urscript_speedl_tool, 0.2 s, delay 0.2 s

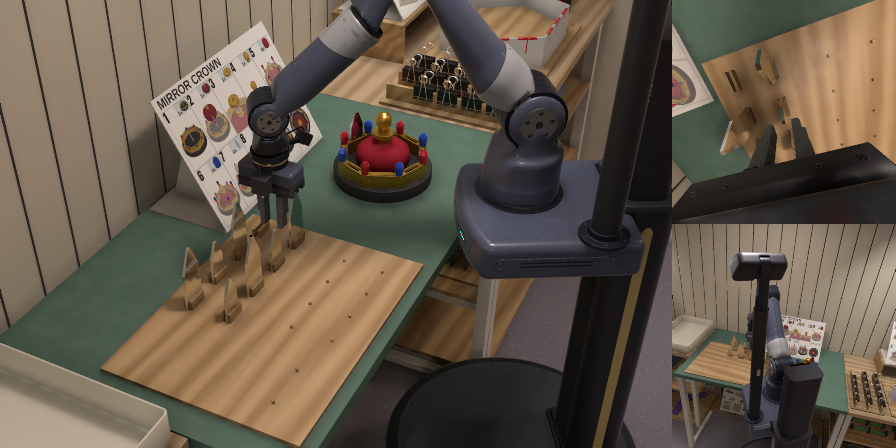R -120 997 1399, 0 100 0, 89 0 -45, 24. Base. Camera 1119, 0 59 81, 100 1 0

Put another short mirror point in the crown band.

speedl(in_tool([0.001, -0.005, 0.008, 0.00, 0.00, 0.00]), a=5)
rq_move(199)
set_base([0.000, 0.000, 0.00])
